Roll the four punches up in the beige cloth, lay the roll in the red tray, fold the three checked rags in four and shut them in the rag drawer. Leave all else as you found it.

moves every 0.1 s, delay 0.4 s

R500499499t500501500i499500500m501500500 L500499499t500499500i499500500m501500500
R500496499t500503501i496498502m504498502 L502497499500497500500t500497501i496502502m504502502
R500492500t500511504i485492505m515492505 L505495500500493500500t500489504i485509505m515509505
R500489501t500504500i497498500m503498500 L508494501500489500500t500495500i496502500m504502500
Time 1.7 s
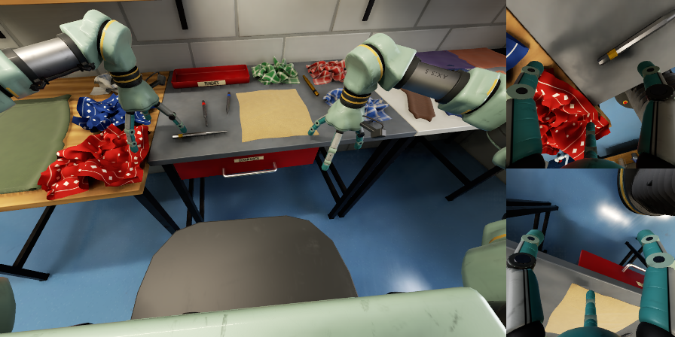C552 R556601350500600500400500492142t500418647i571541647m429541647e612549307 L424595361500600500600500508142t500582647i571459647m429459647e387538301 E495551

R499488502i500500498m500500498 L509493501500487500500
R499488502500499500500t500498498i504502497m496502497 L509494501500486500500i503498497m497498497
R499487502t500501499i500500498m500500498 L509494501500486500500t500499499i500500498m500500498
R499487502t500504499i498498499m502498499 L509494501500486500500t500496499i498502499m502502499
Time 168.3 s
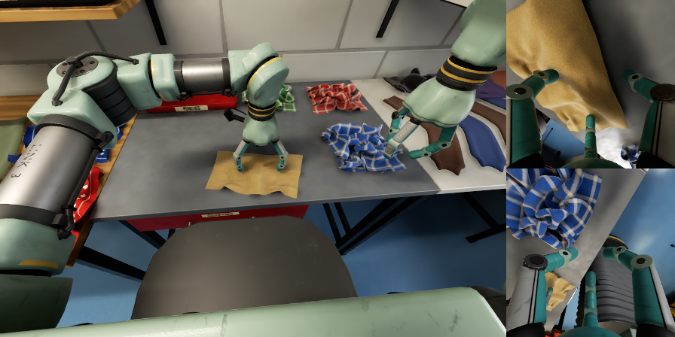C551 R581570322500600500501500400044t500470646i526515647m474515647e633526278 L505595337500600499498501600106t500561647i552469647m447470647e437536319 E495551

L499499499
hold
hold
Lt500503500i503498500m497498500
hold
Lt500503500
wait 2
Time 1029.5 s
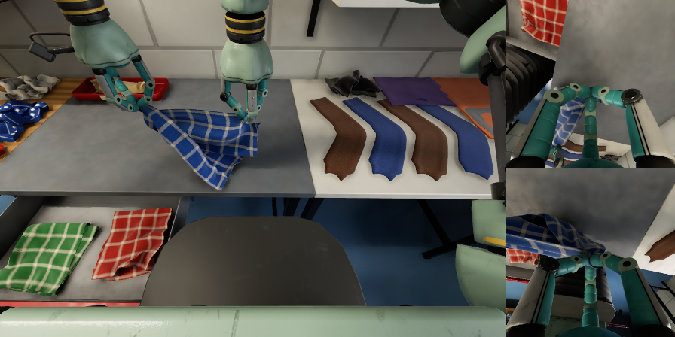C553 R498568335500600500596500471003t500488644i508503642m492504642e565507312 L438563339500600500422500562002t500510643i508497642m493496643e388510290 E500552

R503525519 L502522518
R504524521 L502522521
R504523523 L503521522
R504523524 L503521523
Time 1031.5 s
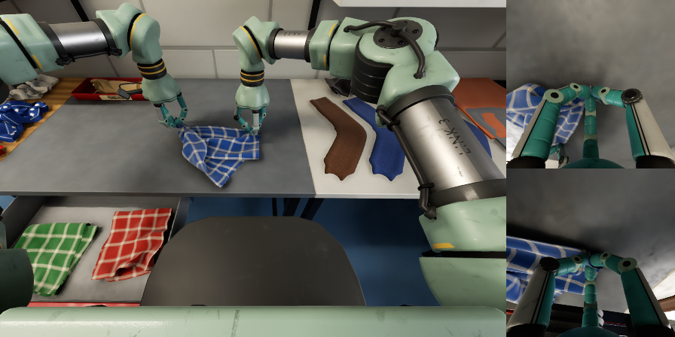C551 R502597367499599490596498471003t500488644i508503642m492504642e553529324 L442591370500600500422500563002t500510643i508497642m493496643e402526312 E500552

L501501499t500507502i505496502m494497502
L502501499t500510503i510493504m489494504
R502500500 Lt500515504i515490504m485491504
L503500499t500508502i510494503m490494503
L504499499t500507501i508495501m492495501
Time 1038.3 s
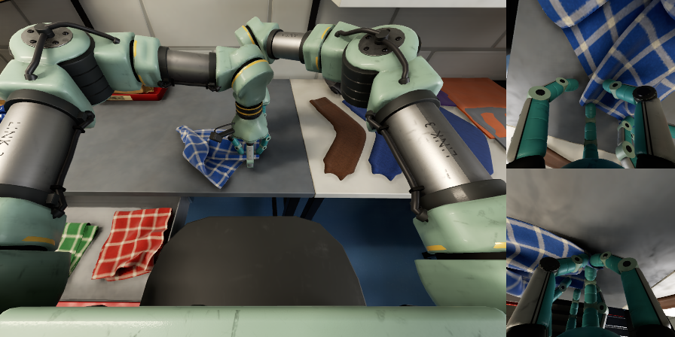C553 R500601365499599483596496472003t500489643i508503642m492505642e548535322 L499603341500600503412498548043t500529646i526485647m474485647e432533321 E500552

Lt500486495i483510492m517510492
R501499498 L501502498t500487496i486508494m515508493
Lt500493498i494503498m510505496
L500502499t500498501i500500502m503501500
L500502499t500501502i502498504m501499502
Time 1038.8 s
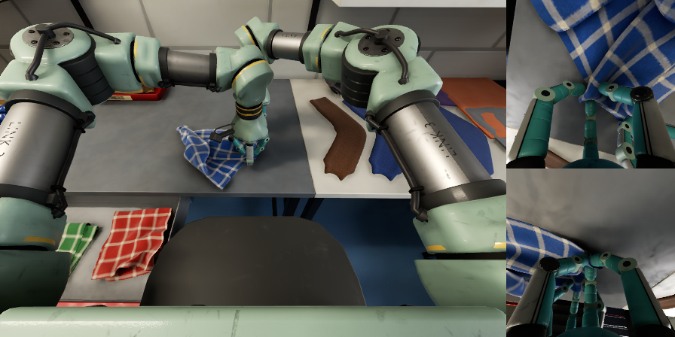C551 R502598368498598483596496471003t500489643i508503642m492505642e550532325 L500600344500600503413498549014t500518642i510494640m486493642e433531325 E500552

L500503499t500503502i504497504m499498502
Lt500503502i504498503m498498502
Lt500504503i504498502m497499502
Lt500506503i505497502m494497503
Lt500508504i507496503m492495504
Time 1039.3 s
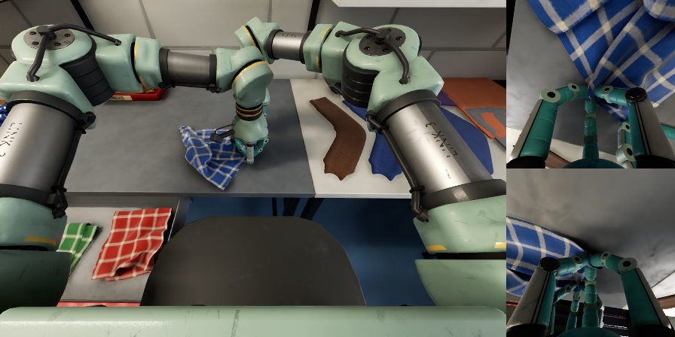C551 R502598367498599483596496471003t500489643i508503642m492505642e550532325 L500600344500600503413499549009t500514643i510494643m490494642e433531325 E500552

Lt500509503i507496502m491495503
Lt500510504i508496502m491495503
Lt500510504i508496502m491495503
L499504499t500503502i499500500m499500501
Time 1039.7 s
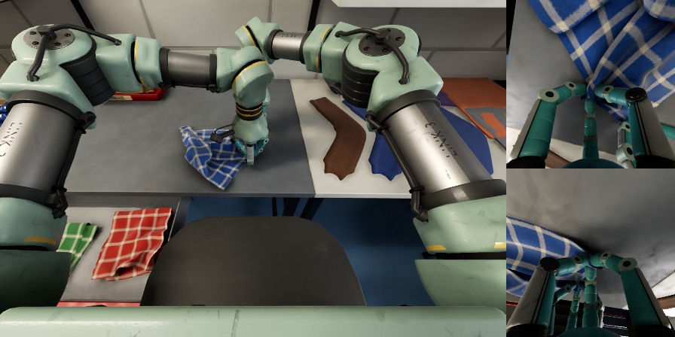C553 R500601365499599483596496472003t500489643i508503642m492505642e548535322 L499603341500600503412498548015t500515643i514492645m487492644e432534321 E500552

L499504499t500497500i491505497m507504498
L499503499t500492497i484509493m514508494
L499503499t500489496i483510491m517510492
Lt500488495i484509490m517510490
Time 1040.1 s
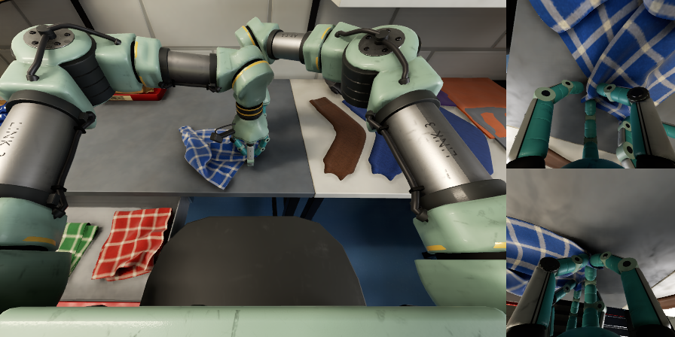C553 R500601365499599483596496472003t500489643i508503642m492505642e548535322 L499603341500600503412499548024t500519644i519490645m482490645e432534322 E500552

L500502498t500492497i490506494m512507493
L500503498t500489495i486508491m516509490
Lm515509490
Li487508492m515508491
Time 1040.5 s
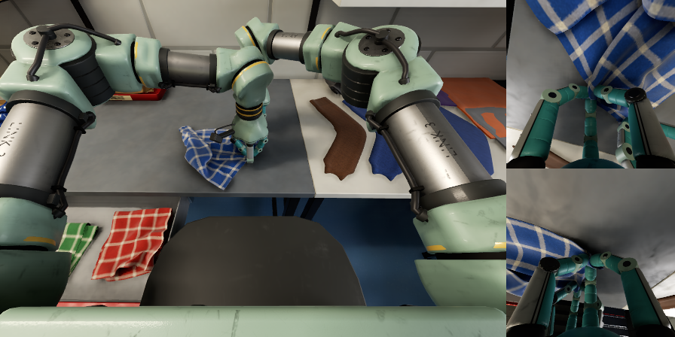C551 R502598367498598483596496471003t500489643i508503642m492505642e550532325 L500600344500600503413498548005t500513642i508495641m491495642e433531325 E500552

Lt500490496i488507493m514508492
Lt500483491i480512485m522513484
Lt500481489i477514482m524514481
Lt500480489i476514481m525515480
Lt500480488
Lm525515479
hold
hold
hold
hold
L501503498
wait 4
L500504498
hold
hold
R499491498 L499491496501501500500
R497482497 L498479494502501500500
R495474496 L496470492503500499500
R494471495501500501500 L495465490503500499500
R494470495 L494465490503500499500
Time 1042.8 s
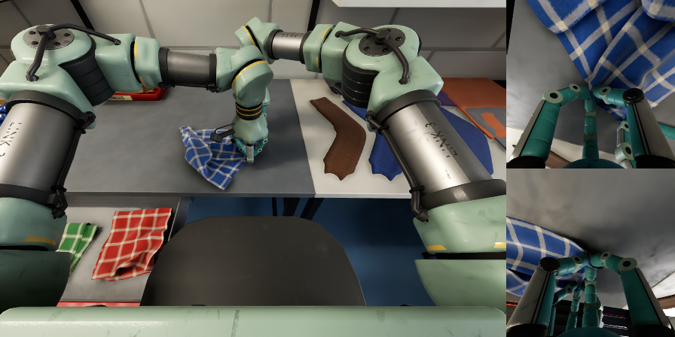C553 R500601364499598483596496472003t500489643i508503642m492505642e548535322 L499603341500600503412498548004t500512643i507496642m491495643e431534321 E500552

R495470495 L494466491503501499500
R496470495 L494467492
R497470495500501501500 L494467491502501500500
R498469495500502501500 L493467491502501500500
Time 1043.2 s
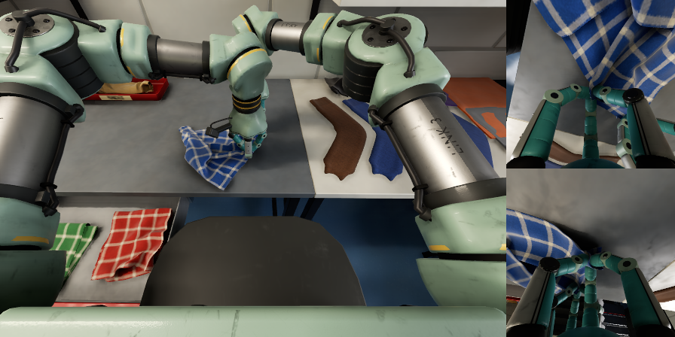C551 R500591366498598483596497471003t500489643i508503642m492505642e549526323 L499592342501600507413498548003t500512643i507497642m491496643e430524322 E500552

R498468494500504501500 L492467491502502500500
R498467494501505500500 L490467490502503499500
R498467493501507500500 L489467490501504499500
R498466493501509500500 L488466490501505499500
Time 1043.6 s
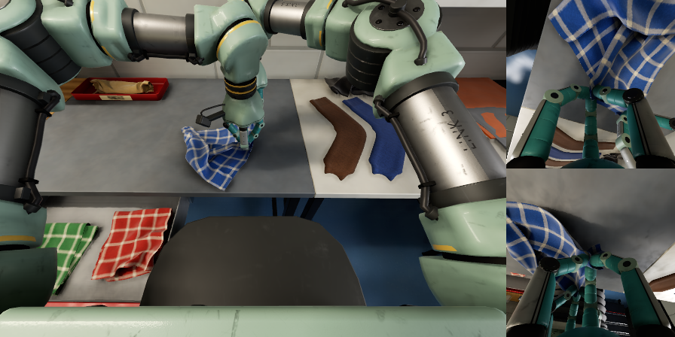C551 R499582365497598483595498470003t500489643i508503642m492505642e548521322 L497581340502599510413497549003t500512643i507497642m491496643e427517320 E500552

R499466493500511500500 L488466490501505499500
R499466493500512500500 L488467491501506499500
R499467493500513500500 L488467491501506499500
R499468493501513500500 L488469492500507499500
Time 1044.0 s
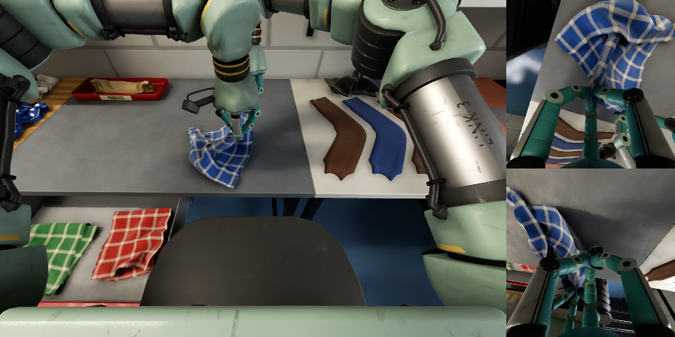C551 R498571363496598483594498465003t500489643i508503642m492504642e547515320 L493571338503599513414497552003t500512643i507497642m491496643e422511316 E500552

R500468493501514500500 L488469493500507499500
R501470493501514500500 L489470494500507499500
R502471492500513500500 L489471496500507500500
R502472492500513500500 L490472497499508500500
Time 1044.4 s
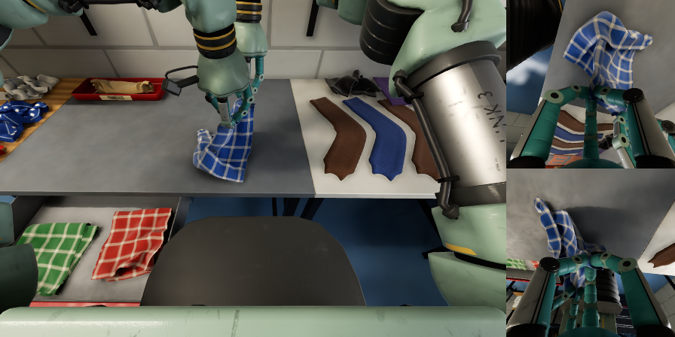C551 R497561361494598483588498453003t500489643i508503642m492504642e547509317 L489561337506599514418497557003t500512643i506497642m491496643e418506312 E500552

R503473493500514500500 L490473498499509500500
R503474492500514500500 L490473498499509499500
R504474492500515500500 L491473498500510499500i477513481
R504474491500515500500 L491474499500510499500
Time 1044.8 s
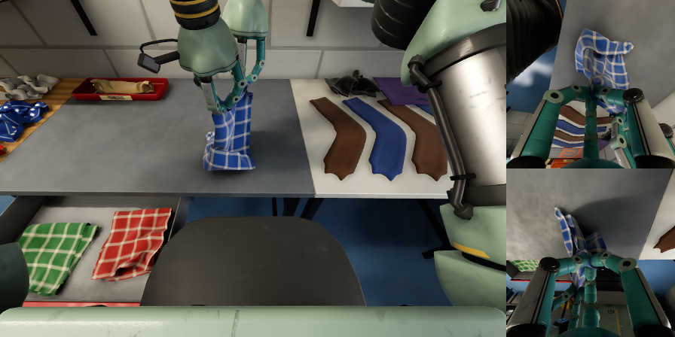C551 R496552358491598485580498440003t500489643i508503642m492505642e548504315 L486552336508599514422497563003t500512643i506497642m491496643e414502308 E500552

R505475491500516500500 L491474499500511499500
R505476491501517500500 L491476499500511499500
R505477491500517500500 L491476499500512500500
R506477491500517500500 L492478499500512500500
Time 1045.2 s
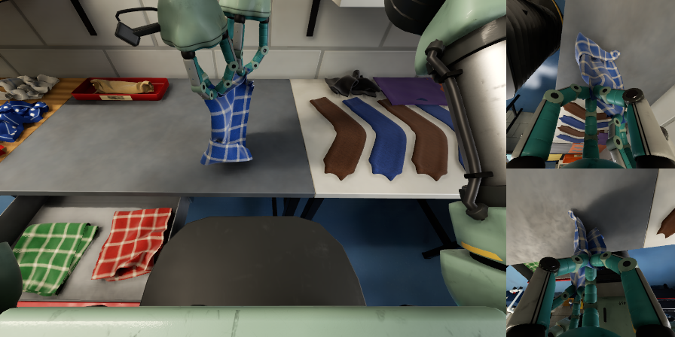C551 R497544356489598486570498429003t500489643i508503642m492505642e549500312 L483544336510599512429499571003t500512643i506497642m491496643e412499304 E500552

R506479491500517500500 L493478499500512500500
R506480491500516500500 L494480499500512499500m526514479
R505481491501516499500t500521487 L494481499500511499500
R505482491500516499500 L495482499499511499500t500479488
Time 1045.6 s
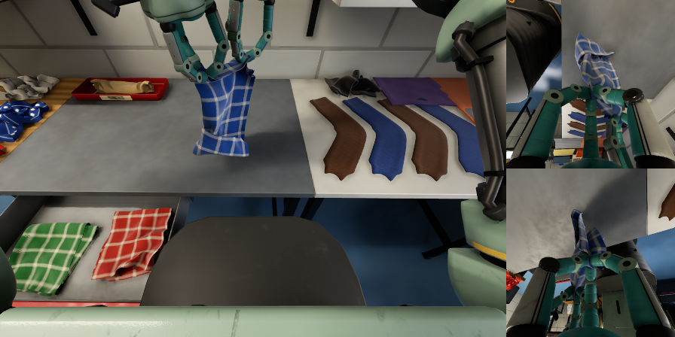C551 R497536354487598488556498417003t500489643i508503642m492505642e551496310 L480536336513599511439499579003t500512643i506497641m491496643e411496302 E500552

R505483491500516500500 L495482499499511499500
R505484491500516500500 L496483500499511500500
R505485491500515500500i474487479 L496484501500511500500t500479487i476514480
R505485490501515500500 L497485501500511500500
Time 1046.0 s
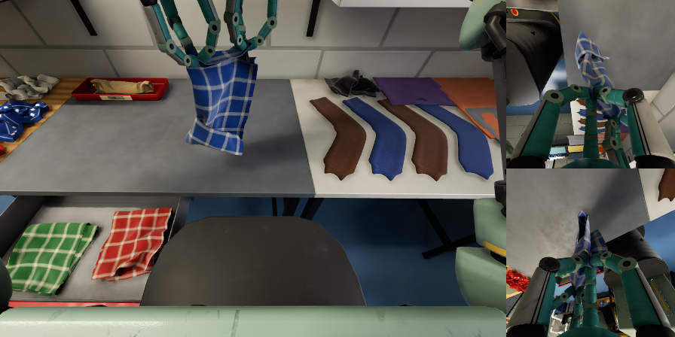C553 R497533348485598491541497409003t500489644i508503642m492505642e553495304 L476533333515598509449500586003t500512643i506497642m491496643e409497296 E500552

R505485490500516500500m525485479 L497485501500511500500m527515478
R505486490500516500500 L497486502499511500500
R504486490500516500500 L497486503499511500500
R504487490500516500500 L497487504499510500500
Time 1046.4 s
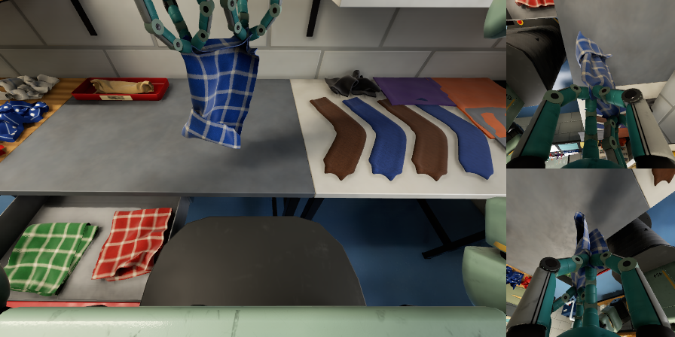C553 R498528345484598493525497403003t500489644i508503642m492505643e555492302 L475528334517598506460501592003t500511644i506496642m491496643e410495294 E500552

R504488490500516500500 L498488504500511500500
R504489490500516500500 L498489504500511501500
R504489490500516499500 L498489504500511501500
R504491489500516499500 L499490505499511501500
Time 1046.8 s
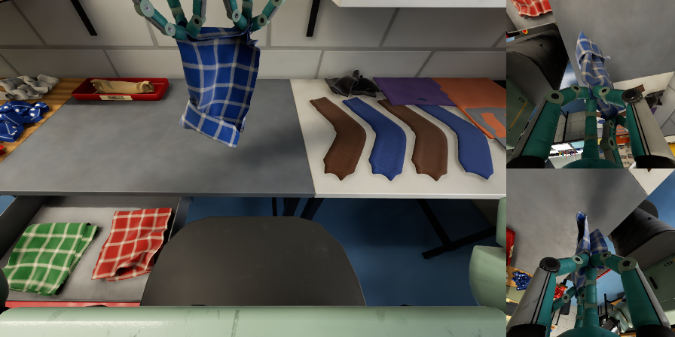C553 R498524343483598496508497400003t500489644i508503642m492505642e558489299 L474524335518598503472502596003t500511644i506496642m491496643e412493294 E500552

R504491490500515500500 L499491505499510500500
R504494492500511500500 L499494503499507500500
R503496495 L500496501500504500500
hold
